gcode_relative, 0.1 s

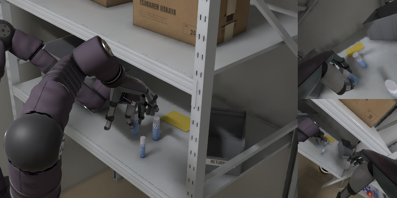R 403 -96 337, 0 0 -100, 100 0 0, 114, tips 15 -24 137, 21 109 141, 4 109 141, -13 110 136, -28 111 118. L 667 173 80, 11 2 -99, -97 -22 -12, 19, tips 15 -22 140, 21 -56 140, 4 -56 141, -12 -51 136, -27 -53 121. Camera -309 -957 1034, 59 64 -50, 74 -67 1

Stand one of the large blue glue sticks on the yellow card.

T2 G91 G1 X22.4 Y-0.3 Z0.2 A-0.1 B-0.1 C-1.2 S3.6
T2 M100 (thumb) 0.7 -1.2 0.1
